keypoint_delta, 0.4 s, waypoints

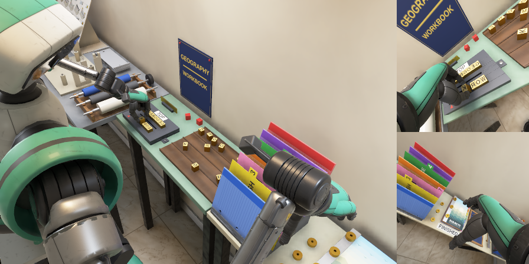R 197 492 337, 0 100 0, 82 0 58, 96, tips 15 -12 123, 21 106 124, 4 106 125, -13 107 122, -28 104 102. L -216 736 966, 0 100 -1, -79 -1 -61, 7, tips 15 -31 124, 15 -61 125, 6 -45 63, -10 -42 56, -22 -41 51. Base. Camera 1585, 0 64 77, 100 0 0

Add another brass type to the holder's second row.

R500500500 L505506497503500504492500497t501484495i502514495m500500500r500500500l500500500 B500500500
